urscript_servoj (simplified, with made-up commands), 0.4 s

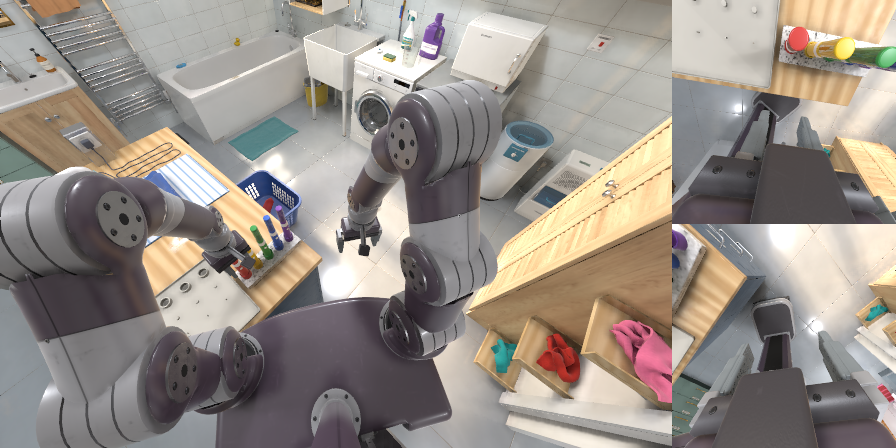R joints -10 15 8 137 0 20 10, 318 -145 271, 0 0 -100, 0 -100 0, 94. L joints 2 -7 42 117 0 28 33, 315 199 274, -1 0 -100, 58 -81 -1, 42. Torso joints 890. Base. Camera 10 -14 892, 53 -11 -84, -21 -98 0
right: servoj([-0.1671, 0.2655, 0.1473, 2.3839, -0.0003, 0.3459, 0.1673])
right: rq_move(0)
left: servoj([0.0406, -0.1218, 0.7304, 2.0486, 0.0004, 0.4936, 0.5781])
left: rq_move(142)
set_torso([0.890])
set_base([0.000, 0.000, 0.0000])

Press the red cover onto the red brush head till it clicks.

halt
